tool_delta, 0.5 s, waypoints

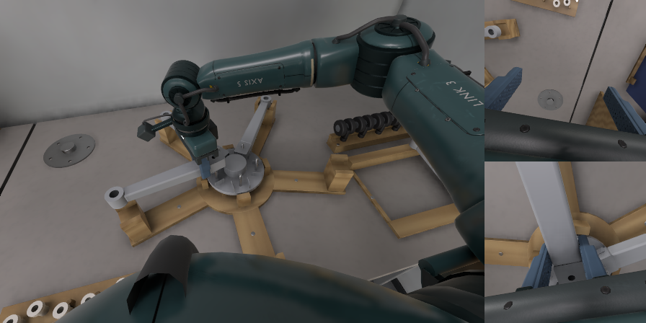R -96 407 336, 0 100 -1, -54 0 84, 35. L -467 102 167, 0 100 0, -97 0 -26, 110. Base. Head -15 49. Camera 526, 0 76 65, 100 0 0

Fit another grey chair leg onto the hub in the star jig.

R499498504499501499489 L500500500 B500500500 E501499
